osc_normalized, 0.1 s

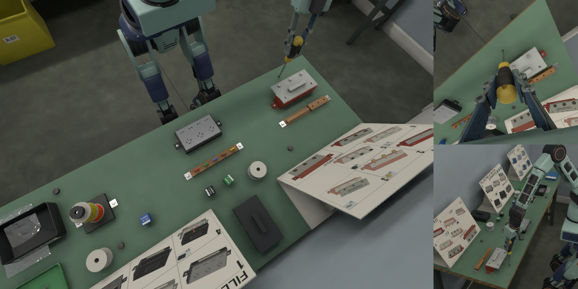R 369 316 165, 22 -10 -97, 41 91 -1, 31. Base. Camera 681 -218 701, -26 21 -94, 52 85 5

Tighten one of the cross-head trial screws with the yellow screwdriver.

[0.002, 0.000, 0.004, 0.035, 0.084, -0.002, 0.68, 0.000, 0.000, 0.000]
